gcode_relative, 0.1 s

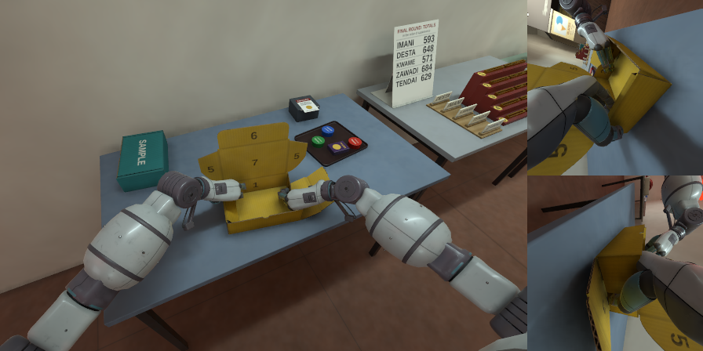R 687 -210 26, 77 12 -63, -16 99 -1, 0, tips 21 49 152, 29 67 154, 7 65 153. L 699 18 54, 58 3 -81, -6 100 0, 29, tips 21 -34 152, 30 -82 154, 6 -85 154. Base. Head -10 47. Camera 127 -13 751, 67 -12 -73, -17 -98 0

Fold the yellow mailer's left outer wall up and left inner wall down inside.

T2 G91 G1 X0.0 Y0.0 Z0.0 A0.0 B0.0 C0.0 S34.8
T2 M100 (thumb) 0.3 2.4 0.6
